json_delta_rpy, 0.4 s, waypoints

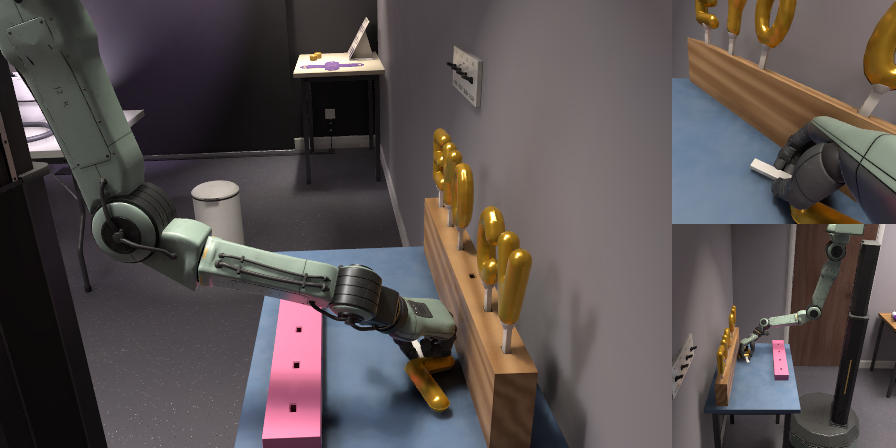R 561 233 22, -7 32 -94, 83 55 13, 10, tips 19 42 148, 30 72 150, 8 71 150, -13 48 75. Base. Camera 701 -693 670, -27 88 -39, 96 28 -4

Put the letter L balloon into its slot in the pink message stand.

{"arm": {"position": {"x": 0.0, "y": 0.0, "z": 30.0}, "rotation": {"roll": 0.4, "pitch": 0.2, "yaw": 0.0}, "grip": 0.00, "thumb": {"thumb_x": 2.7, "thumb_y": 24.3, "thumb_z": -8.9}, "index": {"index_x": -1.8, "index_y": -11.6, "index_z": -3.9}, "middle": {"middle_x": -0.8, "middle_y": -11.6, "middle_z": -4.9}, "ring": {"ring_x": 0.0, "ring_y": 1.1, "ring_z": -4.4}}, "base": {"forward": 0.2, "left": 0.0, "turn_left": 0.1}}
